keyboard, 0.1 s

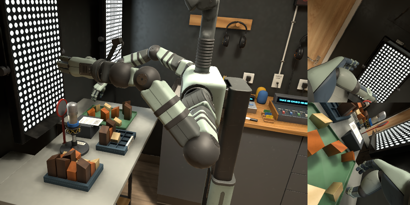R -310 599 1460, -28 95 12, -45 -2 -89, 50, tips 12 8 105, 20 71 105, 5 71 106, -8 34 55. L -224 195 777, -36 9 93, 93 4 36, 81, tips 13 10 103, 18 -89 104, 3 -89 105, -11 -90 102. Base. Camera 710, 3 38 92, 100 -7 0

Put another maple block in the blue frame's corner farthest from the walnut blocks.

R> a4 f9 w9
